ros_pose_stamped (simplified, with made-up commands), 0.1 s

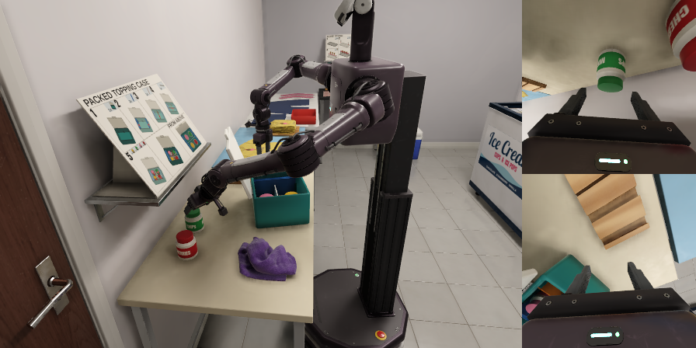R 404 -299 162, 0 0 -100, -52 -85 0, 68. L 671 97 120, 48 -51 -71, 73 69 0, 83. Base. Camera 397 1132 736, 2 -90 -43, -100 1 -5
right_pose: {position: {x: 0.4045, y: -0.2994, z: 0.1618}, orientation: {x: -0.962, y: 0.272, z: 0.000, w: 0.001}}
right_gripper: {position: 0.0676}
left_pose: {position: {x: 0.6707, y: 0.0965, z: 0.1205}, orientation: {x: 0.365, y: 0.850, z: -0.150, w: 0.349}}
left_gripper: {position: 0.0830}
base: {forward: 0.0000, left: 0.0000, turn_left: 0.000}

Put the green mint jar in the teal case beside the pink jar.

right_pose: {position: {x: 0.4048, y: -0.2997, z: 0.1618}, orientation: {x: -0.962, y: 0.272, z: 0.001, w: 0.001}}
left_pose: {position: {x: 0.6833, y: 0.0862, z: 0.1065}, orientation: {x: 0.365, y: 0.850, z: -0.150, w: 0.349}}
base: {forward: 0.0001, left: -0.0001, turn_left: 0.000}
